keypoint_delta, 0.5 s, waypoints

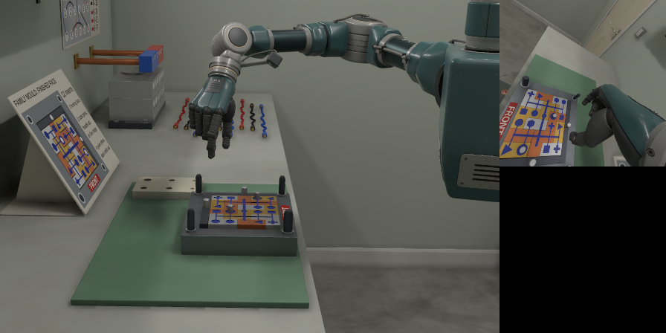R -55 341 1276, 0 100 -1, -33 -1 -94, 41, tips 15 8 124, 15 85 125, 6 43 74, -10 40 66, -21 39 60. Base. Camera 1382, 1 29 96, 100 -2 0

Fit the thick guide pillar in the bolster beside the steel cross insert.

done
